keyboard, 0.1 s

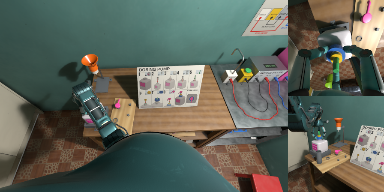R -318 713 368, 0 100 0, 78 0 -63, 46, tips 0 -31 152, 27 15 152, -27 15 152. Base. Head 8 58. Camera 878, 0 85 53, 100 0 0

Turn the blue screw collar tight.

> r1 x15 thumb 0 -5 2 index 5 3 2 middle -6 3 3
